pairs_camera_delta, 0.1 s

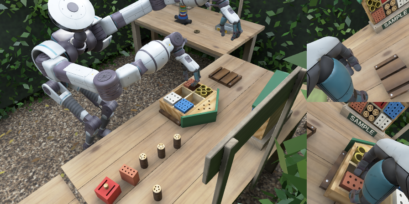R 217 -127 1359, 6 74 67, 68 46 -57, 36, tips 21 29 153, 29 86 155, 6 86 155. L 459 -409 1421, 8 73 68, -68 -46 57, 51, tips 21 -23 153, 30 -94 155, 6 -94 154. Camera 940, -7 -73 -68

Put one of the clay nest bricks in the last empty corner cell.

R: position x=-6 y=-9 z=-18 grip=+7 thumb thumb_x=+0 thumb_y=-4 thumb_z=+1 index index_x=+0 index_y=+5 index_z=+0 middle middle_x=+0 middle_y=+4 middle_z=+0 | L: position x=+0 y=+0 z=+0 thumb thumb_x=+0 thumb_y=+0 thumb_z=+0 index index_x=+0 index_y=+0 index_z=+0 middle middle_x=+0 middle_y=+0 middle_z=+0
